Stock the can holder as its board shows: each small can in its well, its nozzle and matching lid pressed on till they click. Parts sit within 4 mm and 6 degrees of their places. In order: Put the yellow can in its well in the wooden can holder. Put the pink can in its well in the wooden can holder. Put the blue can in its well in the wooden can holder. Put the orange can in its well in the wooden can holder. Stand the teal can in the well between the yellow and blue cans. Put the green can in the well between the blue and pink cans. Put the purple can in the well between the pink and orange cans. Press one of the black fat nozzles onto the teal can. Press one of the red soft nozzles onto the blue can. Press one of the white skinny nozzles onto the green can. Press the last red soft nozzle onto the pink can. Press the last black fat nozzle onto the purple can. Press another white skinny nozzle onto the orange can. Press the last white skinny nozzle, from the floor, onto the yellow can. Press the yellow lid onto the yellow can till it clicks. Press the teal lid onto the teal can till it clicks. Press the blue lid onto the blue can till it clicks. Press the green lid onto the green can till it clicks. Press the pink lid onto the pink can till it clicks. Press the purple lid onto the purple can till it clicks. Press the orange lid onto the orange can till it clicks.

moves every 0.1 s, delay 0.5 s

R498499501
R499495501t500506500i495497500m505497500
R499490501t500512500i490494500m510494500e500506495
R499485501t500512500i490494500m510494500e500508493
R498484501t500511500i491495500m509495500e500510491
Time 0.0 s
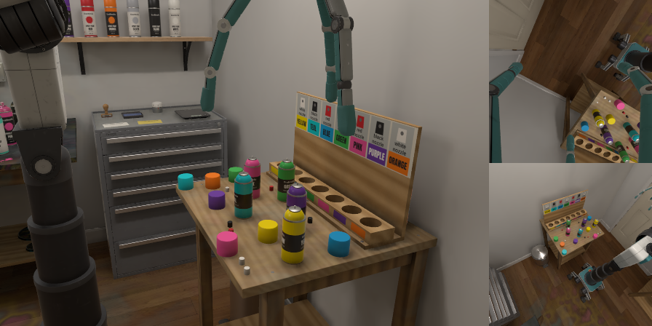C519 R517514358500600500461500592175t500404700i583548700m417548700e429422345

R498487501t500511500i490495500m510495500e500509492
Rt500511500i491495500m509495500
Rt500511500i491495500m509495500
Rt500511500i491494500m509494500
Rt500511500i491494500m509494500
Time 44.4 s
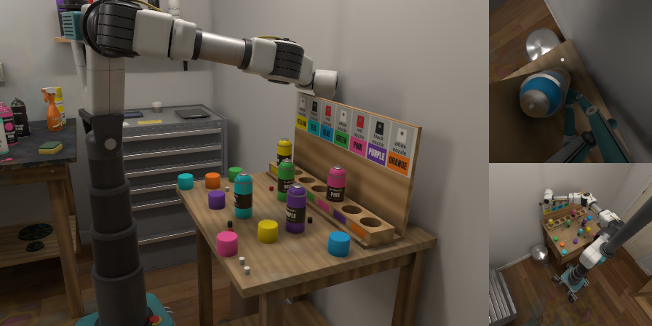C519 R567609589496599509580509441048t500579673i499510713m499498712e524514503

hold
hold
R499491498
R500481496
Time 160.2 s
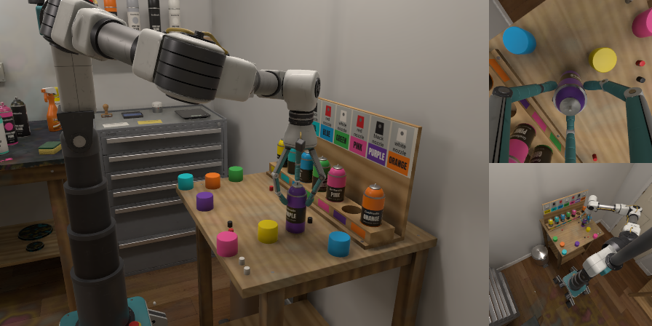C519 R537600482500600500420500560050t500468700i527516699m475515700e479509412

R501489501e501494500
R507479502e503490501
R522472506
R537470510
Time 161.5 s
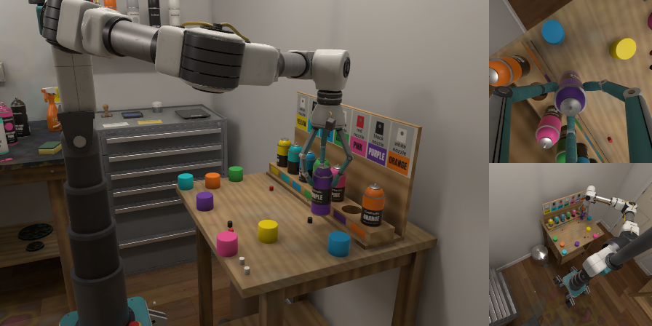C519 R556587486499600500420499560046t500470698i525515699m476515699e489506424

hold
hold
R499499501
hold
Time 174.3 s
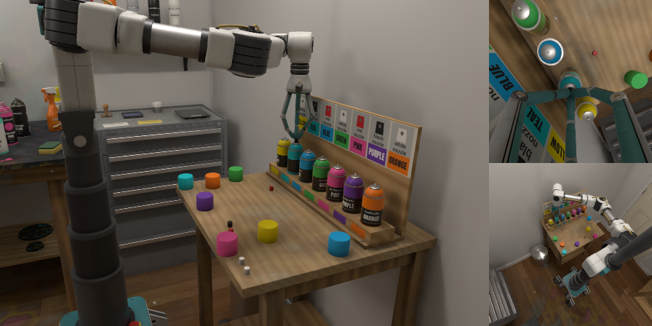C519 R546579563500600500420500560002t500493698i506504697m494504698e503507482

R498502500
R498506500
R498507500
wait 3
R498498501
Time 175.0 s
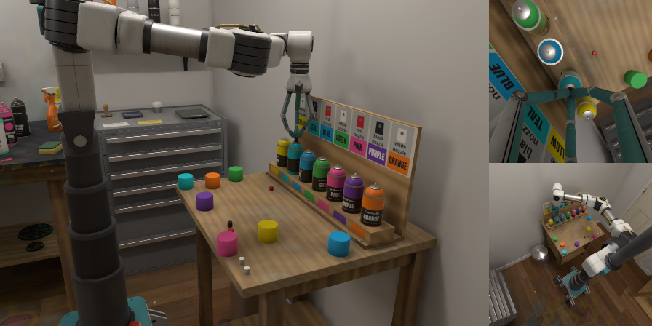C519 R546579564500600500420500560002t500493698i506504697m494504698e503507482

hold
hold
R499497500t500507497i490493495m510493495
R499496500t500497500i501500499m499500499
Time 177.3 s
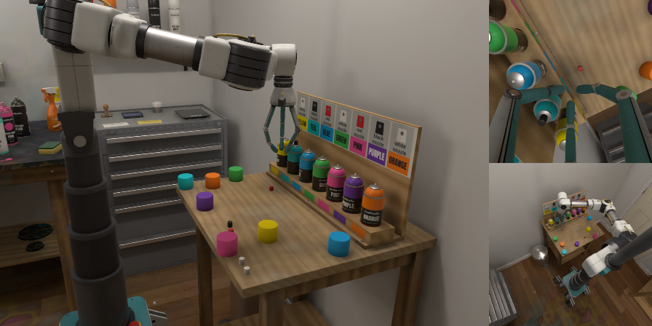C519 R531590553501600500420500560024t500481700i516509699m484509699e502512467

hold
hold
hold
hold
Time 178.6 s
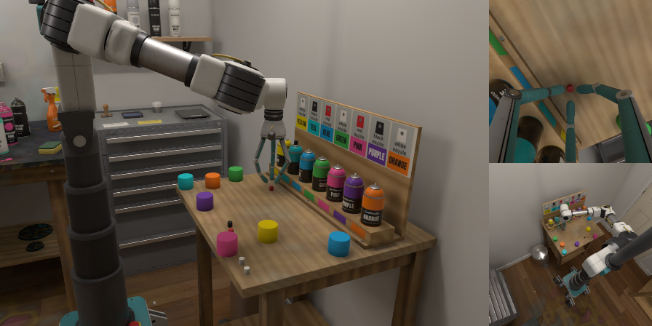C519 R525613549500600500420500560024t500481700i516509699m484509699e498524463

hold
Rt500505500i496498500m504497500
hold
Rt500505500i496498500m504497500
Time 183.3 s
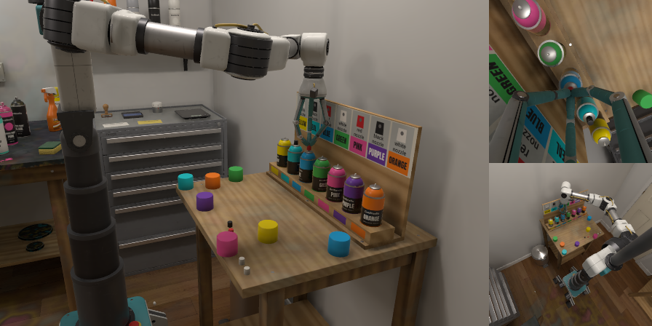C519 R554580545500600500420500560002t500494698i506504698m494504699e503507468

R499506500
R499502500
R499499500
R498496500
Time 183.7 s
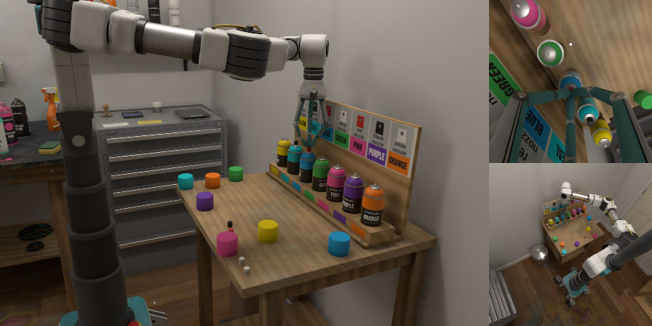C519 R554581545501600501420500560002t500494698i506504698m494504698e503508468

R498494500
R498492500
R498490500t500515494m519489491
hold
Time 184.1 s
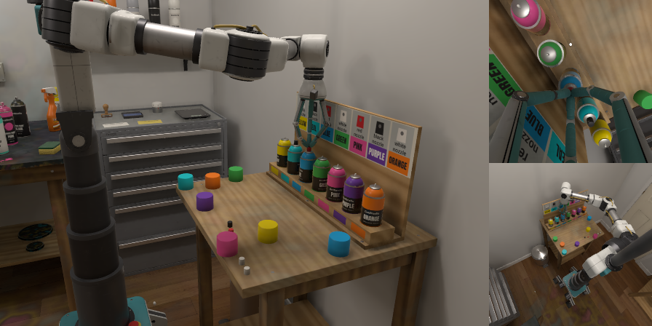C519 R554581545500600501420500560002t500494698i507504698m494504698e502508468

hold
hold
hold
R498502501
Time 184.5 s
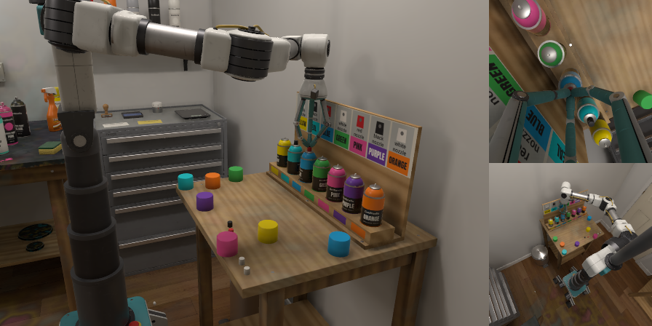C519 R554580545500600500420500560002t500493698i506504698m494504699e503507468

R498506501
hold
hold
R498500500
hold
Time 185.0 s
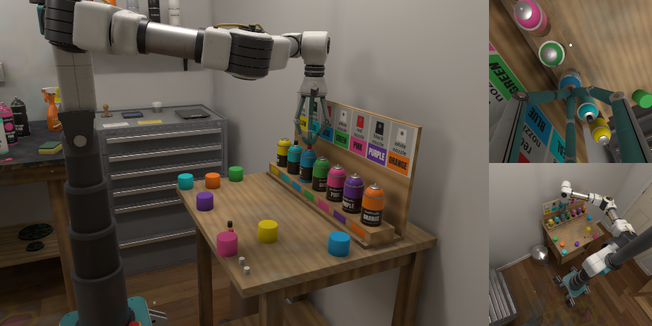C519 R554579545500600500420500560002t500493698i506504698m494504698e503507468

hold
hold
R499497501t500514495m518489492
R499496501t500508496i488493494m512493494
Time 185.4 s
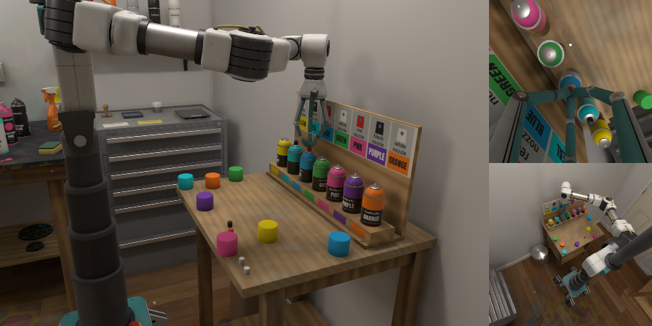C519 R554581545500600500420500560002t500493698i506504698m494504698e503507468

R499493501t500497500i500500499m500500499
R498491500t500489501i508505501m491505501
R498491500t500488502i510506502m490506502
Rt500492501
Rm497502500
hold
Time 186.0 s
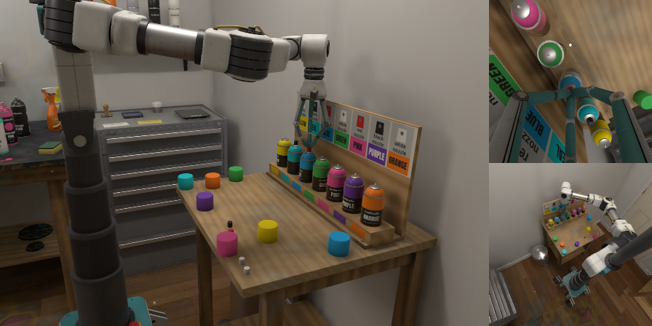C519 R554580545500600500420500560002t500493698i506504698m494504698e503508468

hold
hold
R495492495e501493494
R491487488e500491484
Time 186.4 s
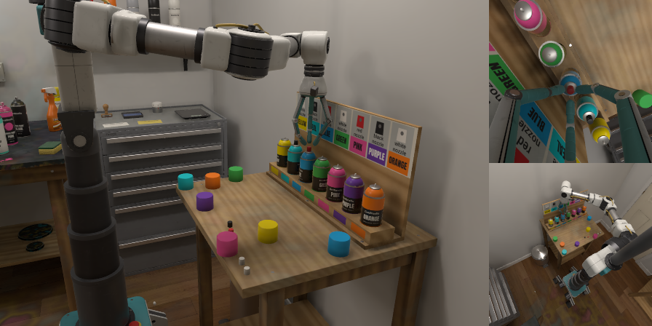C519 R554578545500600500420500560023t500481700i515509700m485509700e503507468

R484491472e496496465
R476501458e492503451
R471511446e487507440
R468516442
R467518440
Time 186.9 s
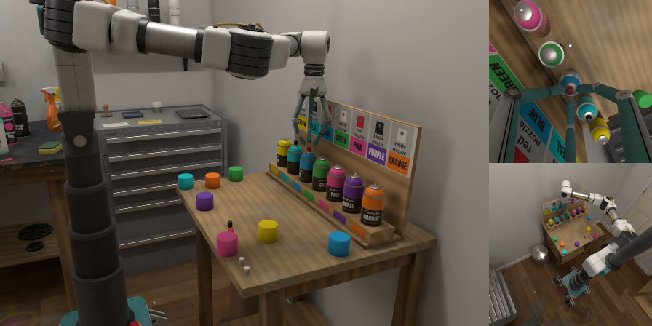C519 R553578544500600500420500560025t500481699i516509700m484509699e503506467

R466519440
R466519440
R466519439
R466518439
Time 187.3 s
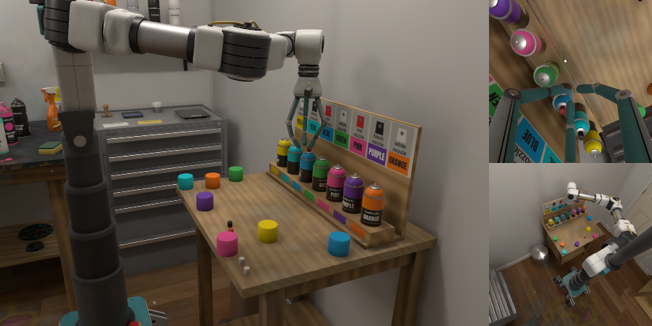C519 R547578531500600500420500560025t500481699i516509700m484509699e501506454

R466518439
R466518439
R466519439
R466519440
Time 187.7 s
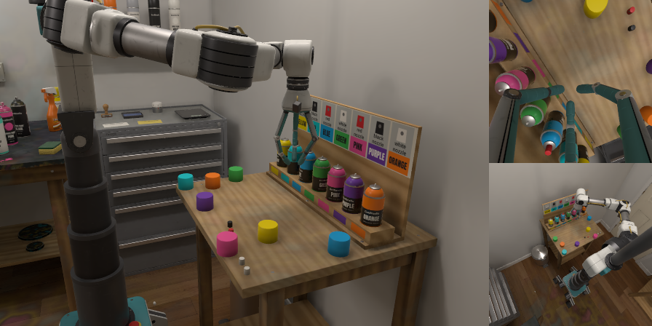C519 R537584512500600500420500560025t500481699i516509700m484509699e493508433

R466519440
R466519439
R466518439
R467518439
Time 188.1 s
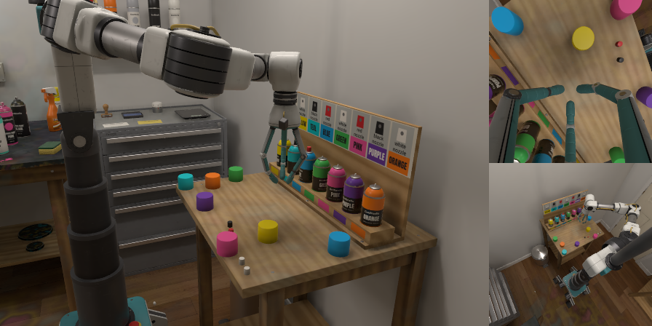C519 R527591492500600500420500560025t500481699i516509700m484509699e482507415

R467518440
R468518442
R469517445
R475515455
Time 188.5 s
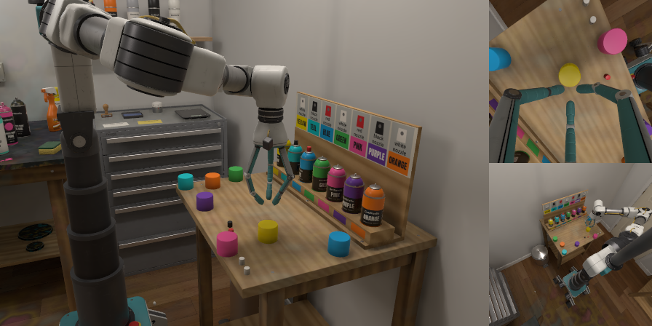C519 R517597473500600500420500560025t500481699i516509700m484509699e468504400

R481513467
R489508481
hold
hold
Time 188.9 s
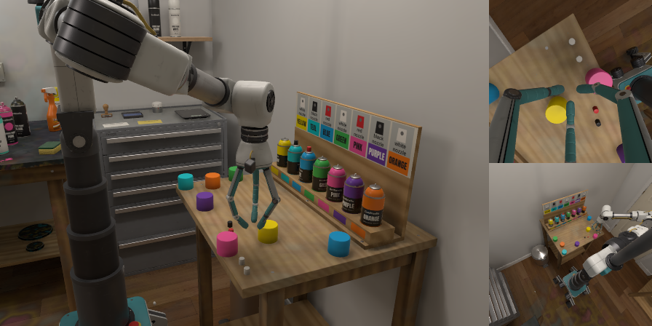C519 R507604453500600500420500560025t500481699i516509700m484509699e453497390

hold
hold
R498509501
R498519501
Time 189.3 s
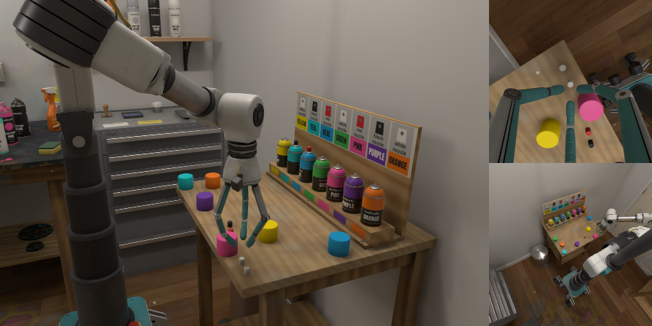C519 R502608443500600500420500560025t500481699i516509700m484509699e445492385

R498525501
R499525501
R499517501
hold
hold
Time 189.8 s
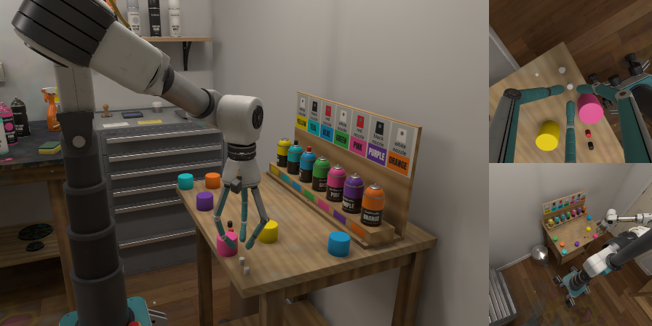C519 R501609442500600500420500560025t500481699i516509700m484509699e444492385

hold
hold
Rt500502500i497498499m502499500
Rt500504500i495497499m504498500
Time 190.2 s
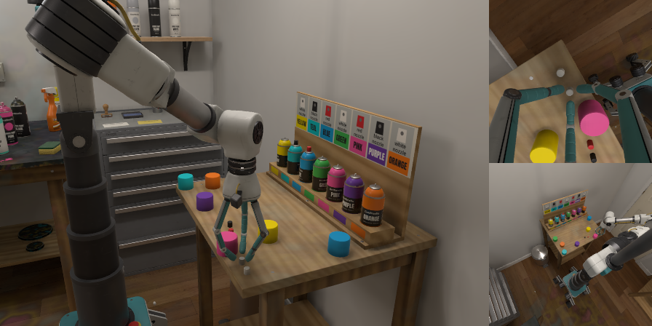C519 R501617443500600500420500560025t500481699i516509700m484509699e447494386

Rt500504500i495497500m504498500
Rt500504500i496498500m504498500
Rt500504500i496498500m504498500
Rt500504500i496498500m504498500
Rt500504500i496498500m504498500
Rt500502499i497498499m503498499
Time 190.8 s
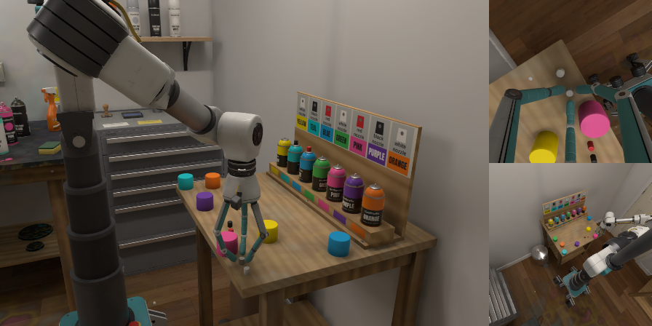C519 R501617443500600500420500560020t500483699i514508699m486508699e448495387

Rt500506497i491495496m509495496
hold
Rt500506498i493496497m507496497
Rt500506499i493496497m508495497
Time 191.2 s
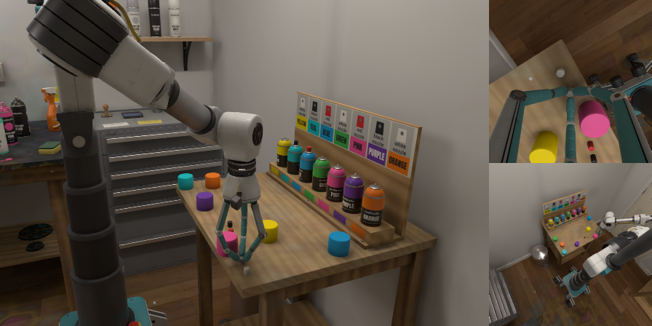C519 R501617443500600500420500560010t500488700i509505700m490506700e448495387

Rt500507498i491495496m509494496
Rt500508498i490494496m510494496
Rt500509497i488493495m512493495
Rt500510496i487492494m513492494
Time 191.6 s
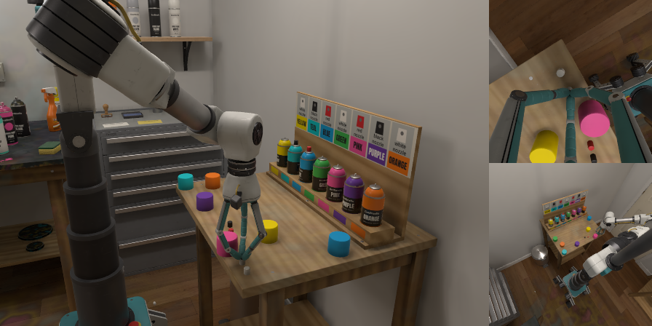C519 R501617443500600500420500560002t500491698i505503698m494504698e448495387

Rt500511496i486491494m515491494
R498498501t500512496i484491493m516490493
R499488502t500513495i483490492m517489492
R502476506
R511466518t500509497i488493495m512493495
R521462532
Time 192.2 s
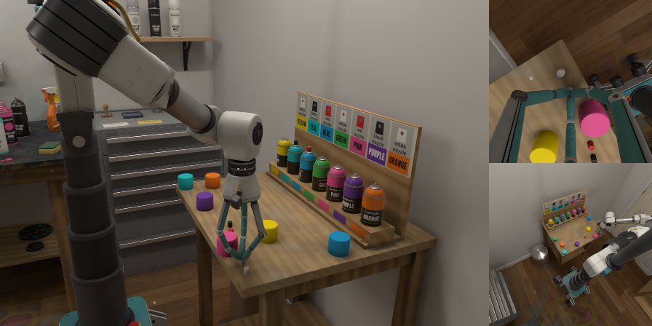C519 R501617443500600500420500560002t500492698i505503698m494504698e448495387

R531465546
R536470553
R539474558e546520528
R540475559
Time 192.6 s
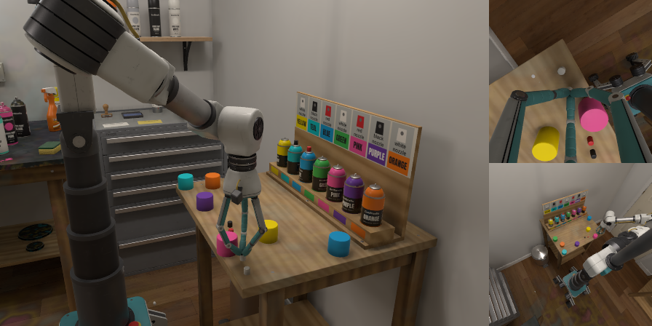C519 R502613443500600500420500560002t500492698i505503698m494504698e447494386

R540475560
R540475559
R540476559
R540476559
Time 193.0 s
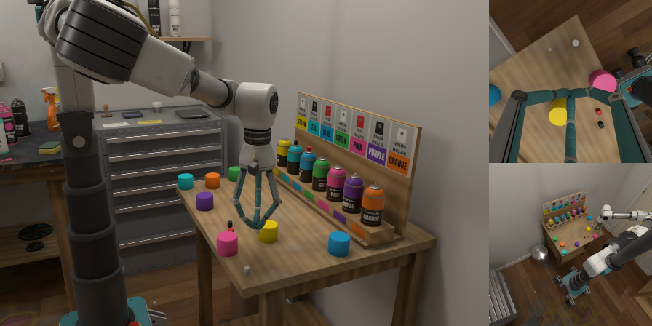C519 R512603457500600500420500560002t500492698i505503698m494504698e454498390

R539476560e543507549
R539476560e542504553
R540475559e540501556
R540476559500500499500e536500557
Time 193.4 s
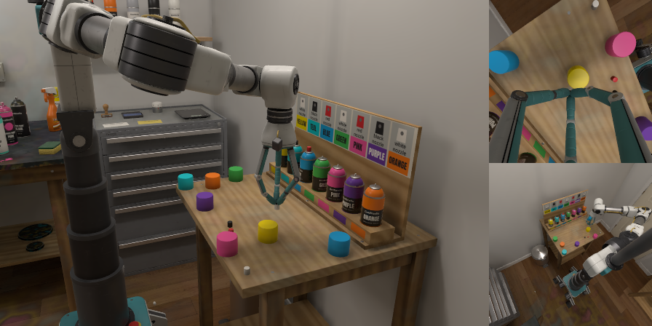C519 R524595475500600500420500560002t500492698i505503699m494504698e469504401

R540476559
R539476559
R538476558
R535478554
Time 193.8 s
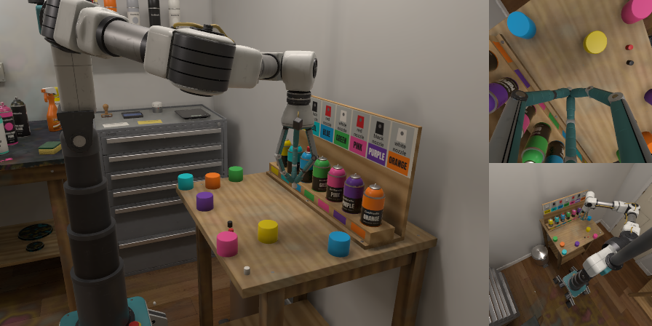C519 R538588494499600500420499560002t500492698i505503699m494504698e484507417

R528486544
R520493532
R511498518
hold
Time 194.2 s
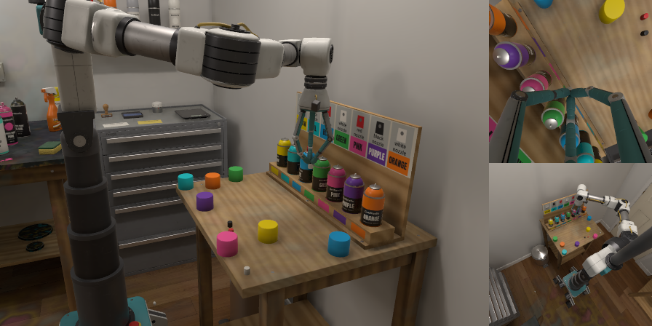C519 R551581513499600500420500560002t500492698i505503699m494504698e495506436

R501499503
R499499501500500499500
hold
hold
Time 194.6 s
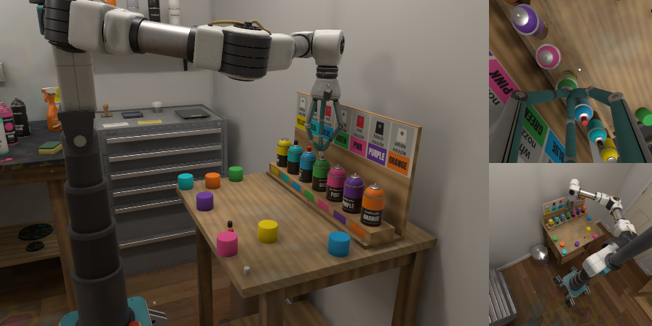C519 R560577526499600500420500560002t500492698i505503699m494504698e501505454

R498502501
R498504501
R498506501
R498507501
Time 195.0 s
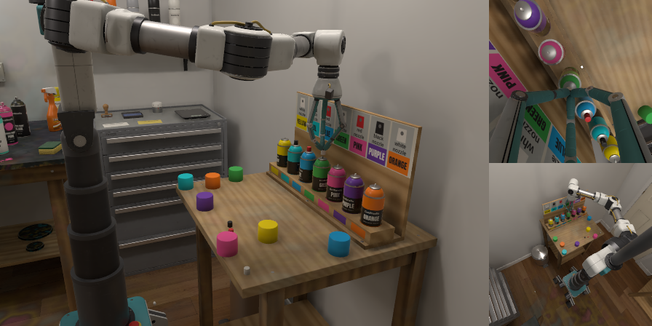C519 R561577527500600500420500560002t500492698i505503699m494504698e501505457

R499507500
R499509500t500510497i487492494m513492494
R499511500t500511496i485491493m515491493
R499513501t500513495i483490492m517490492
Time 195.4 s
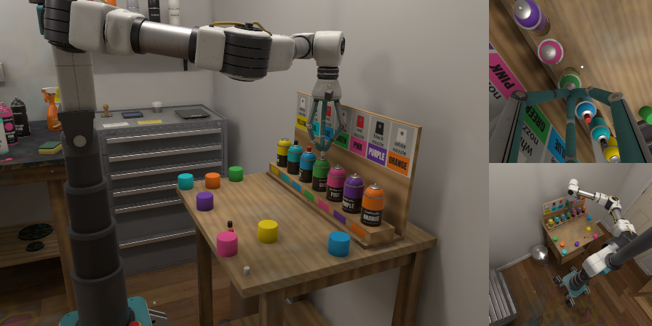C519 R561579528500600500420500560002t500492698i505503699m494504698e501506456

R499515501t500514495i482489492m518489492
R499517501m518489491
hold
R499514500
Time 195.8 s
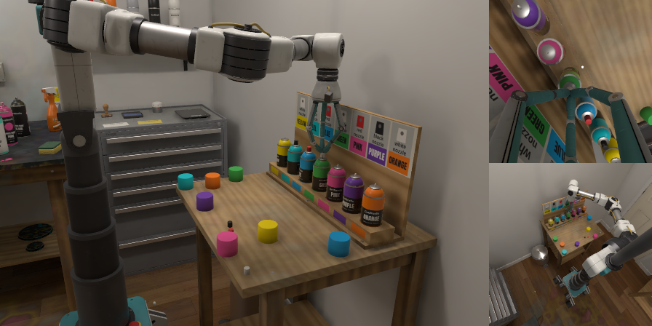C519 R561580528501600500420501560002t500492698i505503698m494504698e501507457

R499511500
R499507501e500499499
R499503501
R499499501
